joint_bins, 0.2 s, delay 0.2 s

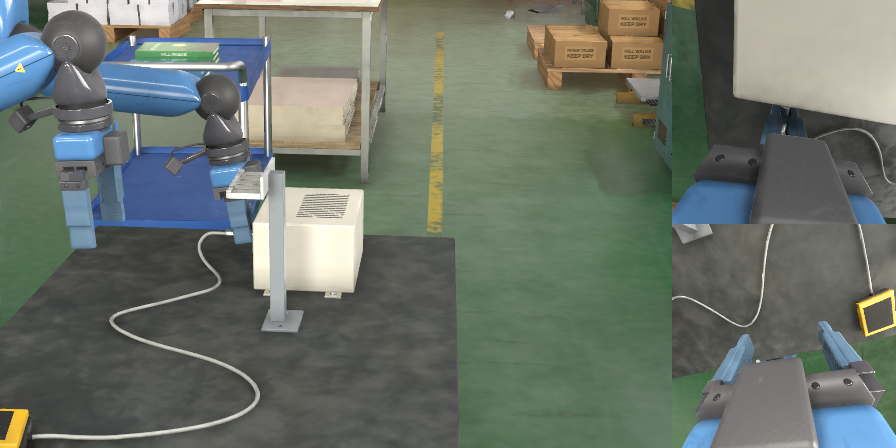R joints -5 2 113 0 -110 5, 446 -182 182, 7 0 -100, 0 -100 0, 94. L joints 2 9 76 0 -76 2, 529 232 36, 17 1 -98, 7 -100 0, 12. Torso joints 805. Camera 932 -1429 614, -14 94 -31, 99 15 0

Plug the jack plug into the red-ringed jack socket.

128 129 127 128 128 128 255 128 136 117 128 131 128 0 128
